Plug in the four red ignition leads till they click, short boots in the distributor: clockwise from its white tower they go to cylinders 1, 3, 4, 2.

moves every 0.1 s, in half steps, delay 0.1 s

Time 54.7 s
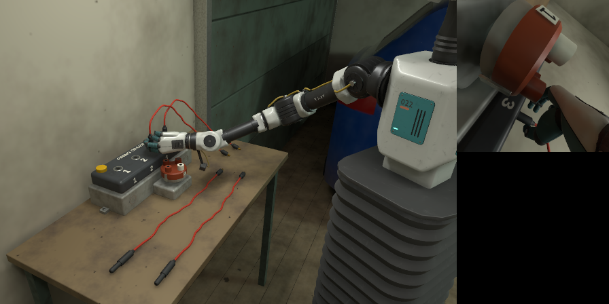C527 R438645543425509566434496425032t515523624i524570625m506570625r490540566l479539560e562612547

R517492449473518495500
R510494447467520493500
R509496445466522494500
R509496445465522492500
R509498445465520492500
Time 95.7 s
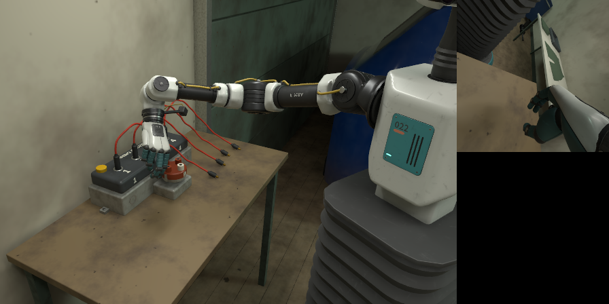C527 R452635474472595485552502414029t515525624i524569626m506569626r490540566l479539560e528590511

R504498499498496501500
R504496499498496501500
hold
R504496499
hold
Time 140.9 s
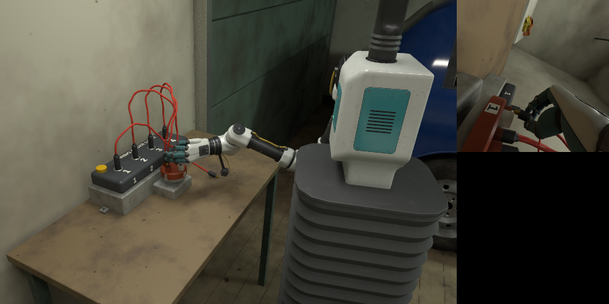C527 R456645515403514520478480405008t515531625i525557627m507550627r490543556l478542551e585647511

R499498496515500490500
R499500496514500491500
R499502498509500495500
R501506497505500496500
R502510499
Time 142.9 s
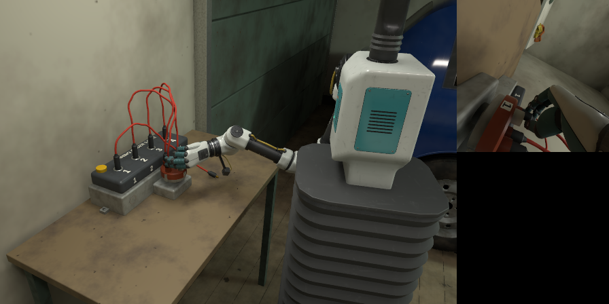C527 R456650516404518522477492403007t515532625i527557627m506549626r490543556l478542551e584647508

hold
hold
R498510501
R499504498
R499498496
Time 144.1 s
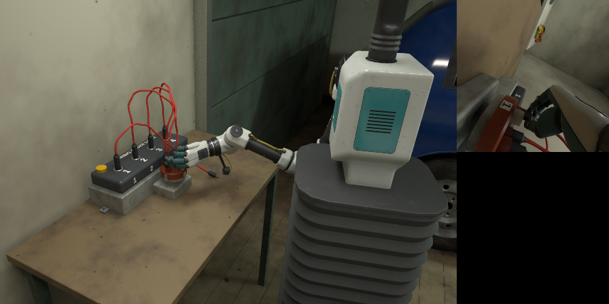C527 R456650516404520522476493403007t515532626i520558627m506549626r490543556l478542551e583647507

Rt500493499i502512499m501520500r500498509l500498504
R501496497t500491499i502513498m500519499
Rt500491499i501508499m500510499l500500502
Rt500497500i501503500m500502500r500500502
Ri500500501
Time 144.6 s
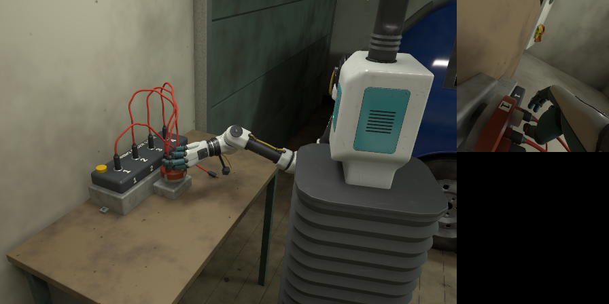C527 R456650515404520522476492403033t515523624i524570625m506571625r490540565l478539556e583647507

Rl500500502
hold
R501498497t500501500i500499500
hold
R513494495l501500500
R532490494
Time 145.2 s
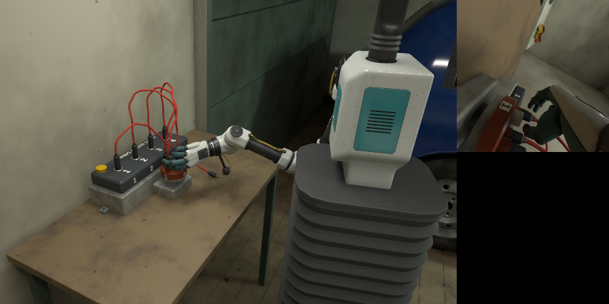C527 R456650516404520522476492403032t515523624i524570626m507570626r490540566l478539559e583647507

R546492497500500496500
R552498508499496487500
R549504522499494475500
R543510535498492467500
R539514541498490460500t500502500i500498500m500498500
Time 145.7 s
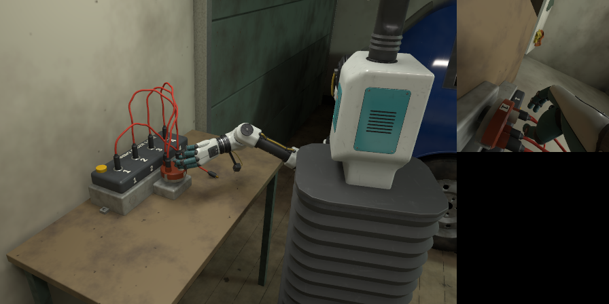C527 R467650517406527520478494403032t515524624i524570626m507570626r490540566l479539559e591648511

R538514543498490460500t500507499i499495499m500496499r500500498l500500499
R540514545499490458500t500501500i500499500m500499500r499500500l500499500
R542516542497490458500i500501500r500500501
R540516545498490460500r500500501l500500501
R540518545498490460500
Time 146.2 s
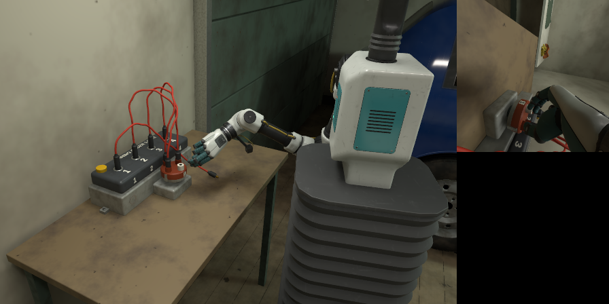C527 R477655528419558511485499401027t515526624i524568625m507568625r490540566l479539559e593643531

R540516543500490460500
R537516542499488458500
R535516540497490458500
R532516539498490460500
R531518535498490462500
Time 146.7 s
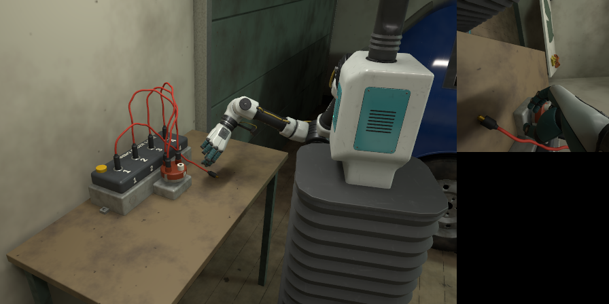C527 R489662540447584504495501400029t515525624i524569625m507569625r490540566l479539560e587634548

R524520529500492466500
R515526522499494475500
R506534515499496485500
R501534508
R496524501
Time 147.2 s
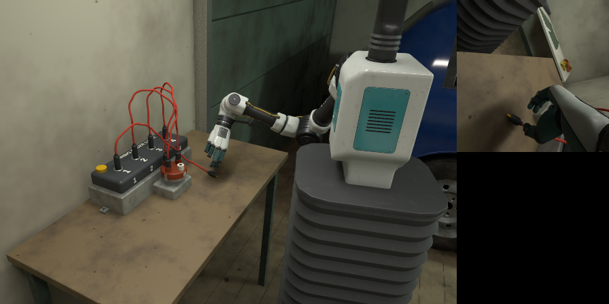C527 R494668546466594500501500400029t515525624i524569625m507569625r490540566l479539560e581633548

R496514500
hold
hold
hold
hold
hold
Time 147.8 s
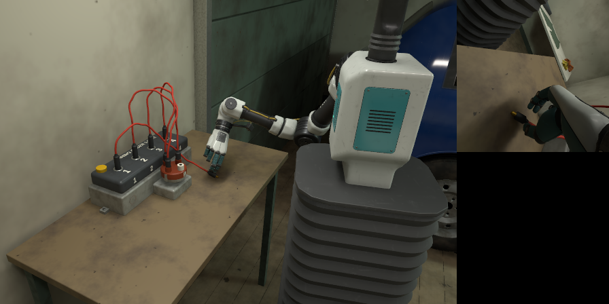C527 R493672547466594500501500400029t515525624i524569625m507569625r490540566l479539560e580634546

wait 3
R499508496501502502500
R495520498502504506500
R495526498500506506500
R493524498500504506500
R495518498500504506500
R495514498
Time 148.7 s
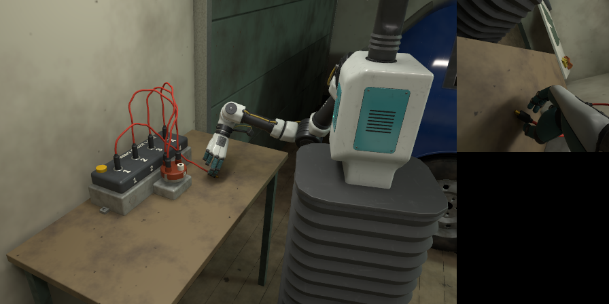C527 R492677547463593501498500400029t515525624i524569625m507569625r490540566l479539560e581635544

hold
hold
hold
Rt500505500i500495500m500494500
hold
Ri500495500m500494500
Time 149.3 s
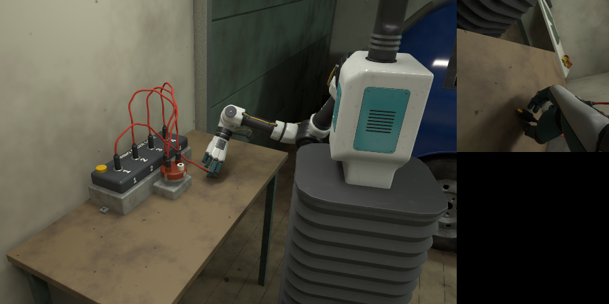C527 R491679547461592502497500400027t515526624i524568625m507568626r490540566l479539560e581636543

Rt500504500i500494500m500494500
Ri500495500m500494500
Rt500504500i500494500m500494500
Rt500499500i500500499m500494500
Rt500507498i499496498m500497498
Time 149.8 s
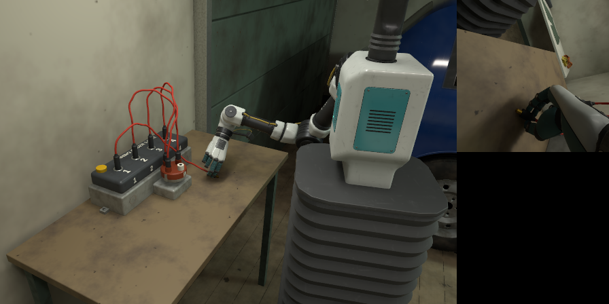C527 R491679547461592502497500400014t515530625i524560626m507558626r490540566l479539560e581636543

Rt502520493i498491496m499493495r500500497l500500498
Rt503529488i498487495m499490493l501500497
Rt503527489m499489494r500500497
Rt503525490i497486495m499488494r500500497l501501497
Rt503525490r500500497
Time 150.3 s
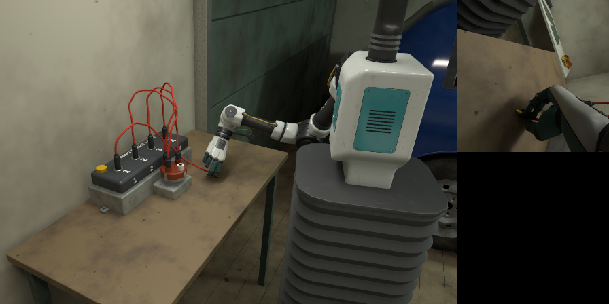C527 R491679547461592502497500400010t515533623i525560625m506557625r490540563l479539557e581636543

Rt503526490i497485495r500500497l500500498
Rt504527489m499487493r500500497l500500498
Ri497484494l500500498
Rt504528488i497483494m500486493r500501497l500501498
R501492497l500501498
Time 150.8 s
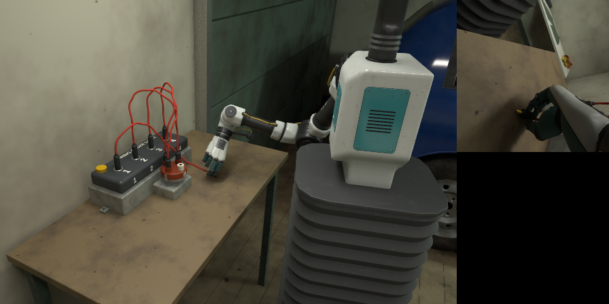C527 R491679547461592502497500400010t514534623i524560626m505556625r490540559l479540554e581636543

R501480497t504529488m500486493
R499460496499500503500i496482493r499501499l500501499
R495438493500500504500
R491426488497502516500t504530487m497485492r500501499l500501499
R487422477496502529500
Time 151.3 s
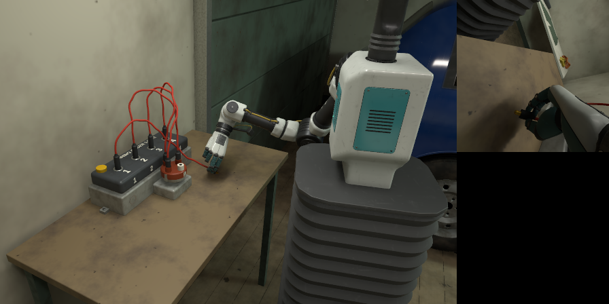C527 R490671546459591501497500400009t515534624i525559626m507556625r490541557l478542551e583634547

R483422472493502537500
R479422467492502541500r500502499
R477426468490502542500
R476432466490502542500
R473436463490502542500
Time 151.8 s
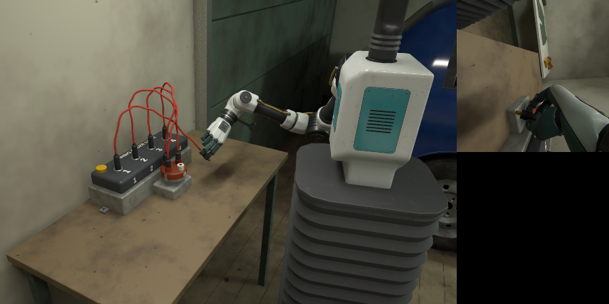C527 R485653540435576498496493400009t513534624i524559626m501555625r490543556l478542551e591631553

R470440460492502541500t505526489i497484494m504488494
R467450459490502542500t504518494i498489496m504492496
R465464458490504542500t503514496i498491497m503493497
R465482458490504542500t503518494i497489496m500491496
R467496457490502542500t503522493i497487496m500490496
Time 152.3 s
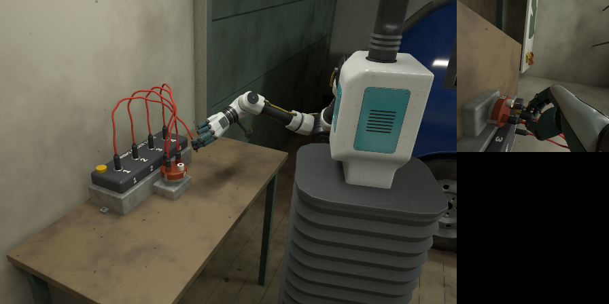C527 R477639531412548494497484401010t514533624i525559626m506556625r490543556l478542551e595633551

R469506463492502540500t503525491i497486495m500489495
R473514468492502535500
R477518472493502526500t503526490i497485494m499488494
R479524474496500519500
R484522480498500511500
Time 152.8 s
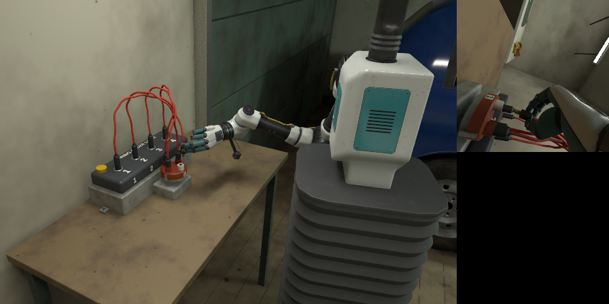C527 R469640522402518494501475403009t515533624i524559626m506555625r490543556l478542551e594640539

R491520486500500506500
R495512493t503528489i497484494m500487493
hold
R501498497t503529488
Rt503530488i496484494m499486493
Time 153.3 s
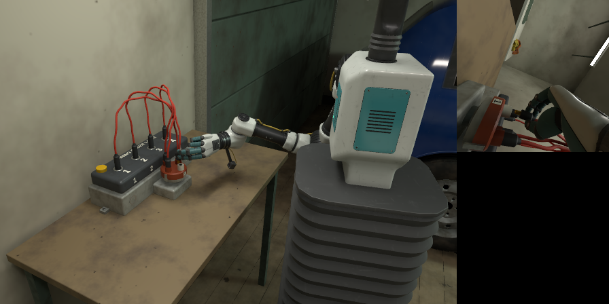C527 R466645520401512494503475403009t515533624i525558626m506555625r490543556l478542551e591642535

Rt504531487i495483493
Rm499485492
hold
Rt502526491i497485495m498488494r499500501
Rt501521493i498488496m497491495r499499501l501499501
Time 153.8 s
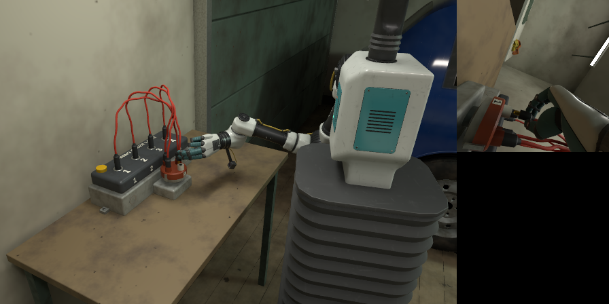C527 R467645520401513494503475403009t516532625i524558626m509554626r490543556l478542551e591642535

Rt500515496i498491498m498493497r500499502l501499502
Rt501511497i498493498m499495498r500499503l501499502
Rr500499503l500499503
R499498498502500499500t501513497m499494498r500499503
R501498497505500496500
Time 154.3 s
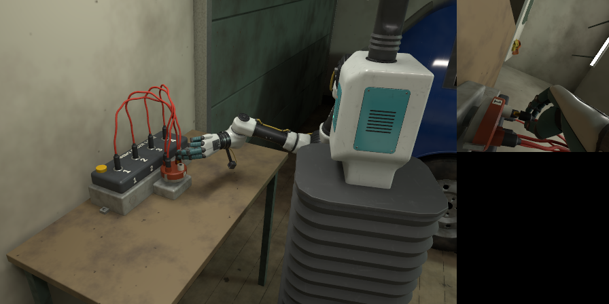C527 R467645520401513494503475403010t515531625i524557626m506555626r490542559l478540554e591642535

R501498497510500492500t501513497l501500501
R501498497511500489500r500500501l501500501
R501500497509500490500
R501500497508500493500
R501506497l500500501
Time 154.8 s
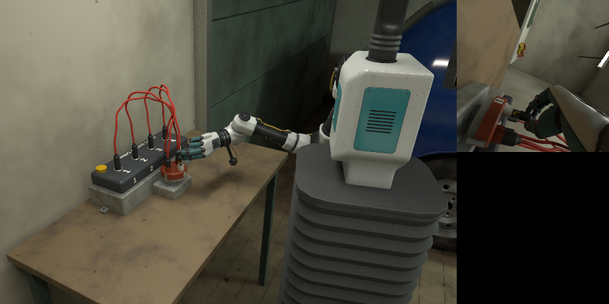C527 R467645520402519495501481402010t515530626i524557626m506554626r490541561l479540555e591642534

R499508498r500499501
R500512500
R500512500
hold
hold
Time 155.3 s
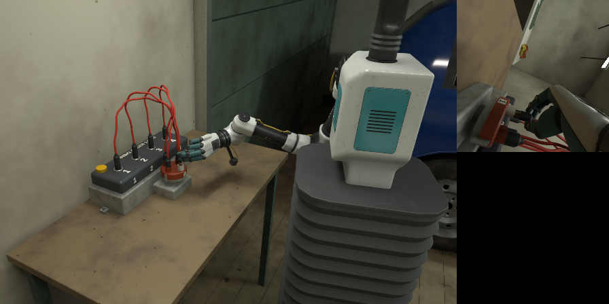C527 R467647520402520495501483401010t514531626i524557626m506554626r490541562l478540556e591642533

hold
hold
R500500500
R499490498
R499482498
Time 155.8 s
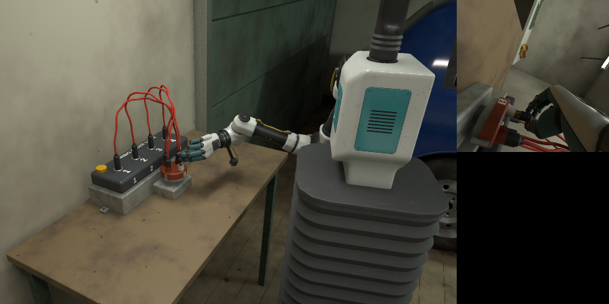C527 R467647520402520495501483401010t514531626i524557626m506554626r490540562l478540556e591642533

R499478496
hold
hold
hold
hold
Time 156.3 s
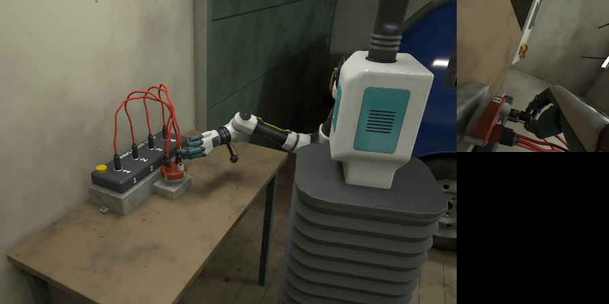C527 R467644520402521495501483401010t515530626i524557626m506554626r490540562l478540556e591642533

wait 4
R499496498
hold
R501498497503500497500
R500502496506500493500
R500504496506500493500
R500506496507500495500
R500510496
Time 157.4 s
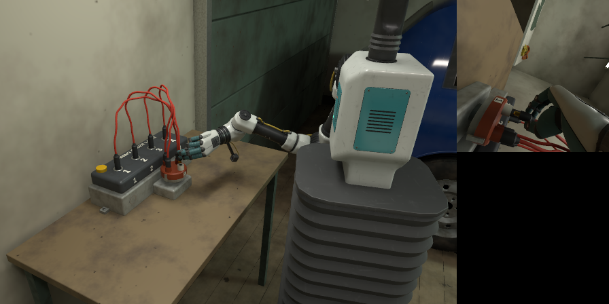C527 R467645520403524496501486401010t515530626i524557626m506554626r490540562l478540556e590643532

R500512496
R502514499
R501512502
hold
hold
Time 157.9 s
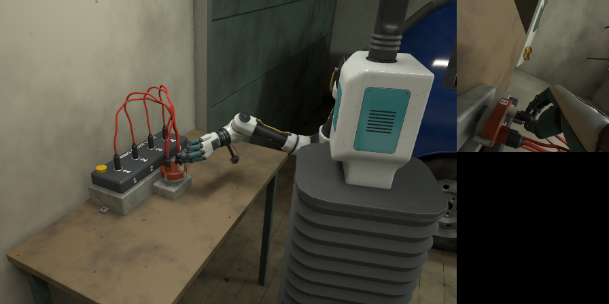C527 R467648520403524496501487401010t514531626i524557626m506554626r490540562l478540556e590643531

hold
R499502498499500498500
R499504498
R500508500
R501514502
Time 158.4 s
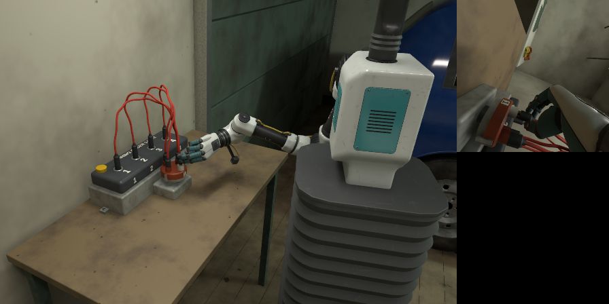C527 R467649520403525496501487401010t514531626i524557626m506554626r490540562l478540556e590643531

R501518504
R500520504
R500524504t502515496i499492498m500494497
R500526504
Rt502517495i498490497m500492496r500501499
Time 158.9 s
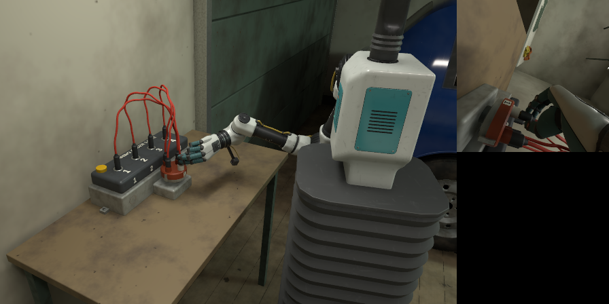C527 R467650520403523496501487401010t514531625i524558627m506554626r490540562l478540556e590643532

hold
Rt502518495i498489496m500490496l501500499
Rt503519494i498488496m500490495r500500499
Rt503520493m499489495
Rt503521493i497487496r500500499l500500499
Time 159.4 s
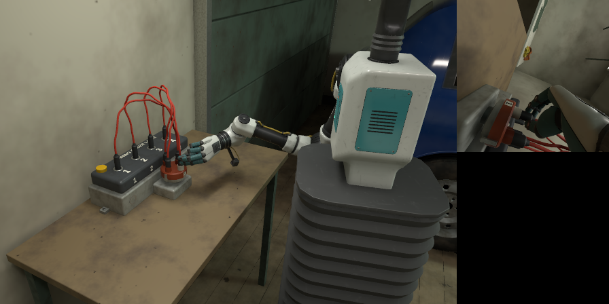C527 R468650520403523496501486401009t514533625i525558627m506555627r490541561l479540555e590643532

R497516503t503522492i497487495m499488494r500500499
R496510501t503523492i497486495m500487494l500500499
R497502499t504524491i497485494r500501499
R497496497
R497492497t502520493i497487495m499489494l500500499
R497492497t501515496i497491497m499492496
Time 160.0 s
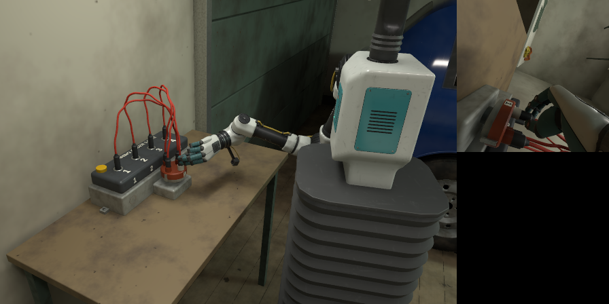C527 R467650520403525496501487401008t515533625i526557627m507555627r490542560l479540554e590643532

R497494497t501512497i497492497m499494497r500499501l500500501
hold
hold
Rt501511497i498494498m500496498r500500502l501500502
Rt500504498i499501499m500504499l501499502
Rt500495499i500509499m500512499r499501503l501499504
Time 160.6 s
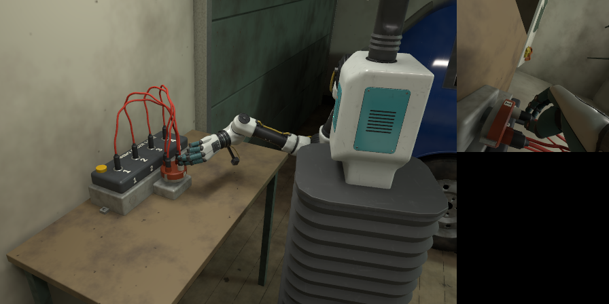C527 R467650520403526496500487401010t515531625i525558627m506555626r490541561l479540556e590643531

Rt500492499i501512499m500514499r500500502
Rt500492499i499511499m500512499r500500502l500500502
Ri499506500m500506500r500500502l500500501
Rt500498500i499501500m500502500r500499501
Rr500499501
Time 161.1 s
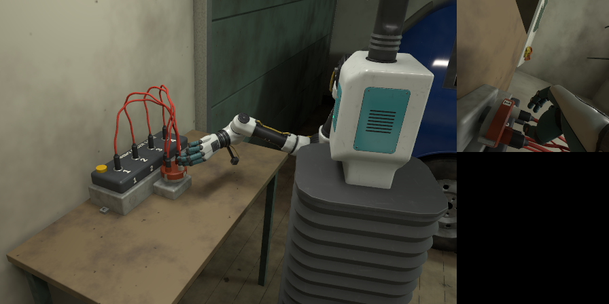C527 R467649520403525496500487401032t515524624i524570625m506570625r490541565l479539559e590643531

Rt500501500r500499501
R501498497t500501500
R503498497
hold
R512494498
R528488500
R548480501501500497500
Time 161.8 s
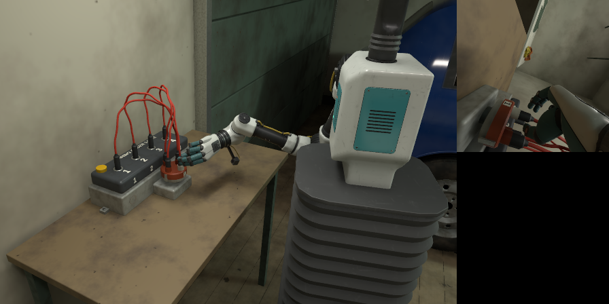C527 R468649520403525496500487401031t515524624i524570625m506570625r490540566l479539560e591643531

R562472500502500493500
R573460500501500487500
R581448499500500478500
R579442500500500477500
R572446498500500477500
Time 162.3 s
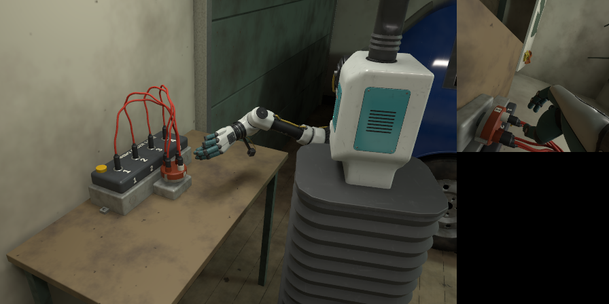C527 R484642521406534497499488401031t515524624i524570625m506570625r490540566l479539560e606637543

R558456500501500480500
R544466498501500485500
R531476497501500491500t500488500i500513500m500512500
R520484497500500494500t500484500i500516500m500515500
R509490496t500486500
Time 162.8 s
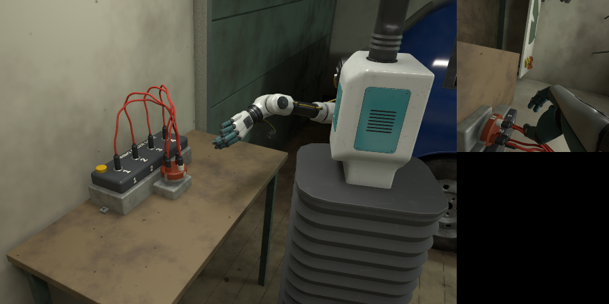C527 R498633521412548497497489401035t515522624i524572626m506572625r490540566l479539560e616618563

hold
R499498496
hold
hold
hold
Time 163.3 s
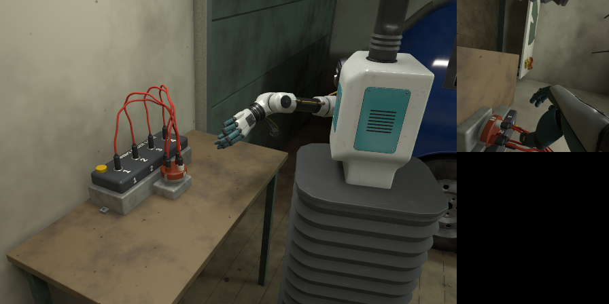C527 R500632521413549497497488401062t515508624i524585625m506585625r490540566l479539560e617614567

hold
R496498495
R496500495
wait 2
R497498497
hold
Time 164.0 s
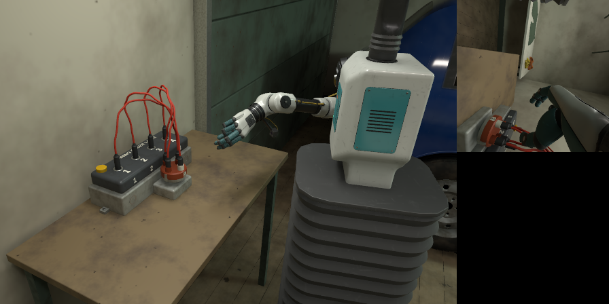C527 R499632521413549497497488401062t515508624i524585625m506585625r490540566l479539560e617615566

hold
hold
hold
hold
hold
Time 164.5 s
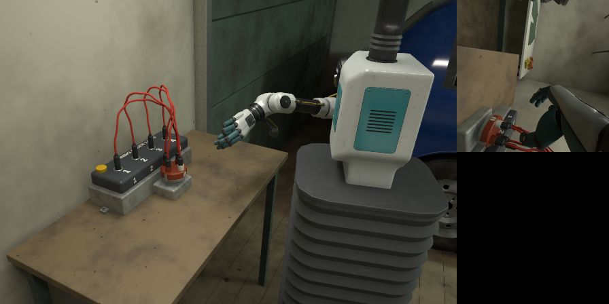C527 R499632521413549497497488401062t515508624i524585625m506585625r490540566l479539560e617615566

hold
hold
hold
hold
hold
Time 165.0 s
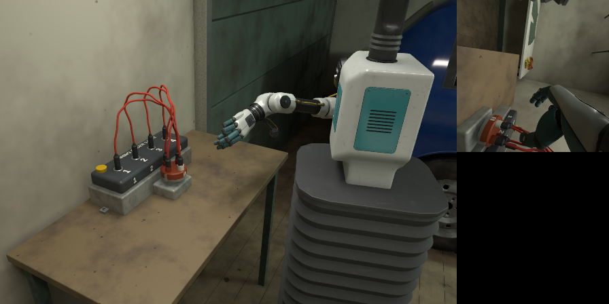C527 R499632521413549497497488401062t515508624i524585625m506585625r490540566l479539560e617615566

done
